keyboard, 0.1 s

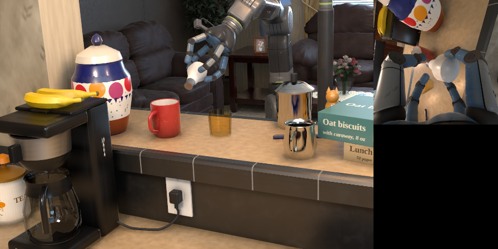R 12 302 1617, -66 66 -35, 65 74 18, 61, tips 0 -36 144, 40 -6 145, -6 41 145, -32 0 144. Camera 456, -2 28 96, 100 6 0

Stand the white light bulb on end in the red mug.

> a2 r3 s5 i2 q3 j2 x15
